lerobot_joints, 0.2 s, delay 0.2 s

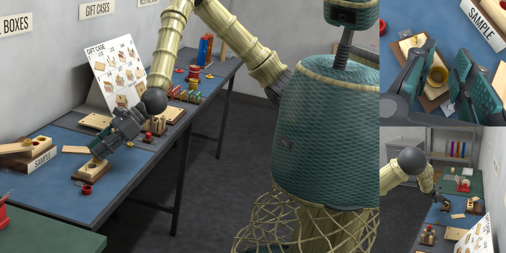R joints 134 25 33 116 47 40 111, 830 -112 869, 76 6 -65, 7 -100 0, 28. Torso joints 469. Base. Camera 1142 1048 1485, -43 -81 -39, -90 42 14
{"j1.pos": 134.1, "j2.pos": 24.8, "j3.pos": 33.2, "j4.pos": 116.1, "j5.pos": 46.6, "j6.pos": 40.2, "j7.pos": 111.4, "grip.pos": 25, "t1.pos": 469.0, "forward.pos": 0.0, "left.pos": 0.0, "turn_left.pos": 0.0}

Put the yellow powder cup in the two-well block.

{"j1.pos": 133.3, "j2.pos": 25.0, "j3.pos": 33.4, "j4.pos": 116.2, "j5.pos": 45.5, "j6.pos": 40.7, "j7.pos": 112.1, "grip.pos": 20, "t1.pos": 469.0, "forward.pos": 0.1, "left.pos": 0.0, "turn_left.pos": 0.0}
